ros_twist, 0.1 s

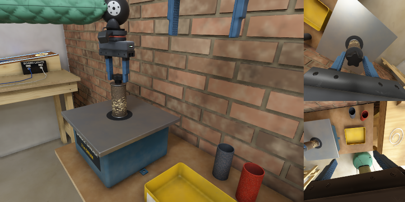R 721 61 467, 0 0 -100, 0 -100 0, 110. L 773 377 311, 0 0 -100, -26 97 0, 53. Base. Camera 406 -103 460, 70 61 -36, 67 -75 3

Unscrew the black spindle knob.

right_twist: {linear: {x: 0.000, y: 0.000, z: 0.000}, angular: {x: 0.00, y: 0.00, z: 0.00}}
right_gripper: {position: 0.110}
left_twist: {linear: {x: 0.004, y: 0.000, z: 0.000}, angular: {x: -0.01, y: -0.01, z: -1.51}}
left_gripper: {position: 0.053}
cmd_vel: {linear: {x: 0.000, y: 0.000}, angular: {z: 0.00}}
